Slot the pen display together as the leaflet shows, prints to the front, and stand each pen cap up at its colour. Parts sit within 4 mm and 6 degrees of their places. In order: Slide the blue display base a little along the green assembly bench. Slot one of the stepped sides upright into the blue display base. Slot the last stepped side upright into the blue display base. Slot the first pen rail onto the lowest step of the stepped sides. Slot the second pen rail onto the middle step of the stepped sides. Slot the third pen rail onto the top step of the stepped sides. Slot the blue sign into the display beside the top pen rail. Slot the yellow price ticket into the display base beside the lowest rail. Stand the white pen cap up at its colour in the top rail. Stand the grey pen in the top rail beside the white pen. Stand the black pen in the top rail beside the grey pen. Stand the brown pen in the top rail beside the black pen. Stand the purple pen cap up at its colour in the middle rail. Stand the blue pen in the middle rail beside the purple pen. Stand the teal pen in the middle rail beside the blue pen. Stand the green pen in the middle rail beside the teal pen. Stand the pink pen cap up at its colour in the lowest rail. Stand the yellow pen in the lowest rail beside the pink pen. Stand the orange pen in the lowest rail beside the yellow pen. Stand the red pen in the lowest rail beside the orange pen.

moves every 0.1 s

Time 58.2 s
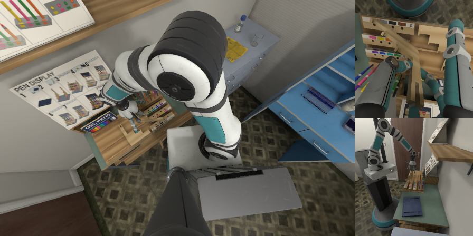C568 R439662324507599508402506519011t500483645i597469642m508513647r496506640l410470645e505531289

R538499548508514497500
R538499547507514497500
R538499548507514497500
R538499548507513497500
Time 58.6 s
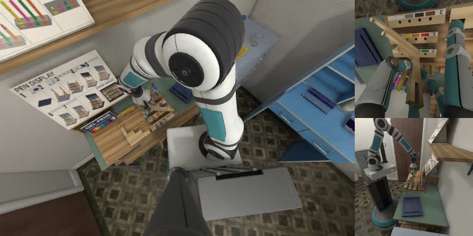C568 R455662345513598516408506539011t500483645i597469642m508513647r496506640l410470645e510530295

R539499548507513496500t500514492m492477485r503500499l501501501
R538499548507514495500
R538499548507514495500
R538500549506513496500
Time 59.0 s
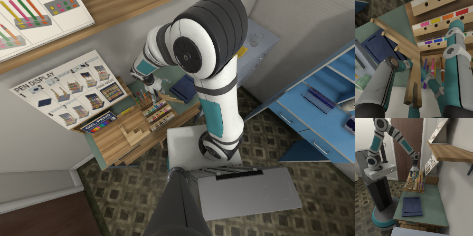C568 R472662366522595521419507558011t500483646i597468642m509512647r496507640l411471645e512532302

R538500549506512496500
R537500549505512495500
R537500549505512495500
R537501549505511495500m490478485r502501500
